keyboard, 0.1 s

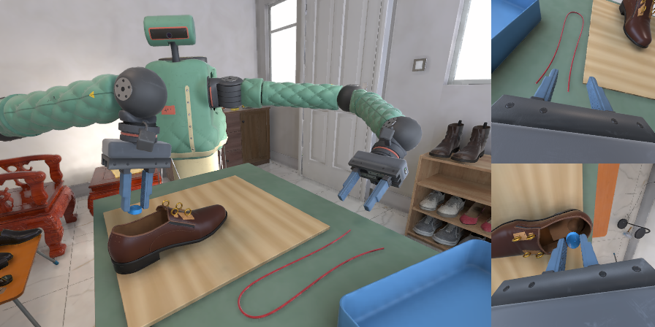R -224 213 422, -18 97 -16, -71 -24 -66, 25. L 234 263 490, -67 58 -47, -58 0 82, 52. Base. Camera 344, -2 32 95, 100 5 0

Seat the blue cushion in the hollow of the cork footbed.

R> a1 f5 s1 x1
